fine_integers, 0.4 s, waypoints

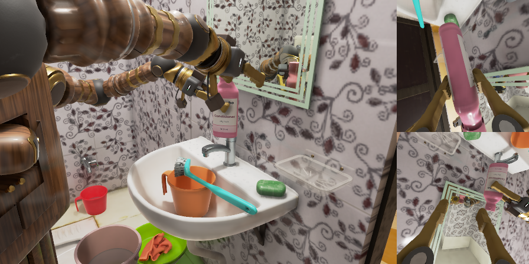R 514 255 1068, 44 79 -42, -87 49 0, 60. L 470 430 960, 87 -13 -47, 14 99 0, 40. Camera 505 -369 1182, -13 92 -36, 99 14 0
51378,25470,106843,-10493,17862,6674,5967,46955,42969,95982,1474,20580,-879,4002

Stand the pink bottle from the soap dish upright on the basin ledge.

51402,25400,106916,-10489,17863,6680,5967,40032,57571,93613,-2680,20455,1709,3200
